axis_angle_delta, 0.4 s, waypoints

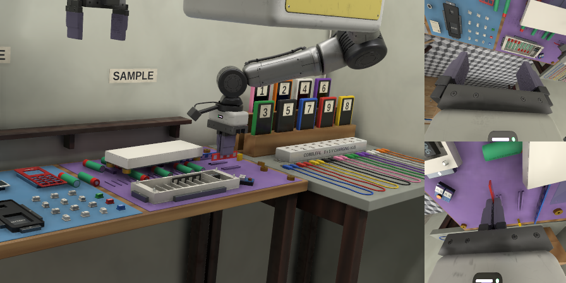R 386 -334 56, 0 0 -100, 100 -9 0, 2. L 420 51 333, 0 0 -100, 0 -100 0, 94. Base. Camera -563 778 405, 65 -73 -22, -73 -68 9

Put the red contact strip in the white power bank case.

right position: -1.6 15.0 0.6; rotation: -0.06 0.05 1.00 0.5; gripper: 0.0
left position: 0.0 0.1 0.0
base: 0.0 0.0 0.0
